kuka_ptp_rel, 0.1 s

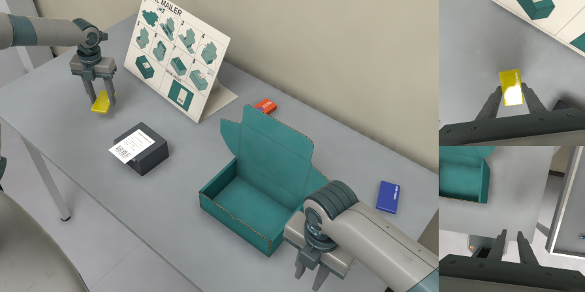R joints 95 52 -105 128 86 -79 74, 475 -248 188, 0 0 -100, 2 -100 0, 30. L joints 90 61 -122 66 105 -61 33, 610 622 61, 1 0 -100, 52 -86 1, 54. Torso joints 780. Base. Camera 70 -372 1038, 49 44 -75, 66 -75 -1

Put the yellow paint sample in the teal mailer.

R: PTP_REL {A1 -0.02, A2 -0.04, A3 0.00, A4 -0.10, A5 0.03, A6 0.01, A7 -0.07}
L: PTP_REL {A1 0.05, A2 0.06, A3 0.32, A4 -0.01, A5 -0.14, A6 -0.36, A7 0.01}
L: GRIP(46.6)
